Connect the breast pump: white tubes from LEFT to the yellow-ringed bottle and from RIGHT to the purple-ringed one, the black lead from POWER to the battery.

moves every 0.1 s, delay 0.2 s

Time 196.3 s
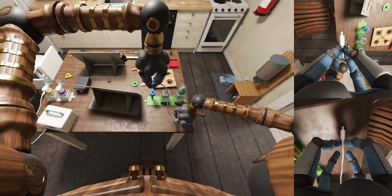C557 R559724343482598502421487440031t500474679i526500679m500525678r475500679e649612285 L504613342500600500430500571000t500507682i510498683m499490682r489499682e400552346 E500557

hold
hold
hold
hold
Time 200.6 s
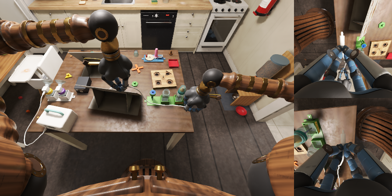C557 R563670342492600502425495434000t500493679i510501679m501510680r491502681e658581291 L465619341501600500430501571000t500507682i510498683m499490682r489499682e364559326 E500557

R502446499499497498500e499483503 L459504498e471509467
R503446498499497497500 L459504498
R503448498499498497500e495451508 L460505499
R502453499499498497500e495448507 L464504499
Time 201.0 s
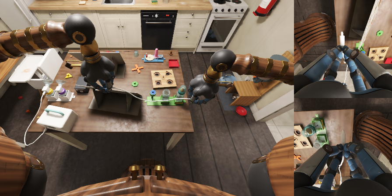C557 R564647342495600502427498431000t500493679i510501679m501510680r491502681e659569292 L447622341500600500429500571000t500507682i510498683m499490682r489499682e350563311 E500557

R501459499499498498500e494466504 L470503498
R501470500 L479502499
R502482500499499499500 L487501499
R502492500 L495500499
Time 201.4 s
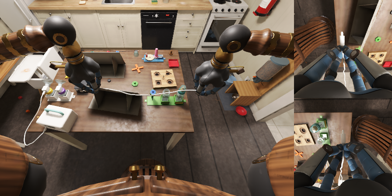C557 R566626342500600501429501429000t500493679i510501679m501510680r491502681e659550293 L433623341500600500429500571000t500507682i510498683m499490682r489499682e341565296 E500557

L499499499
hold
R500499498
hold
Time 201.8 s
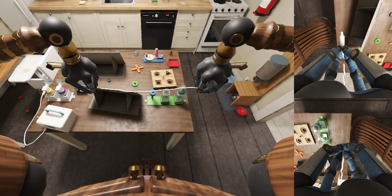C557 R566623342500600500430500429000t500493679i510501679m501510680r491502681e658547293 L430623341500600500429500571000t500507682i510498683m499490682r489499682e338565292 E500557

hold
hold
hold
hold
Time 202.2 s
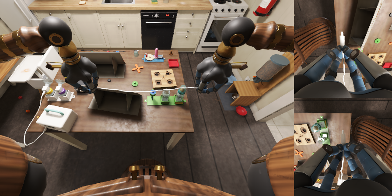C557 R566623342500600500430500429000t500493679i510501679m501510680r491502681e658547293 L430623341500600500429500571000t500507682i510498683m499490682r489499682e339565292 E500557

hold
hold
hold
hold
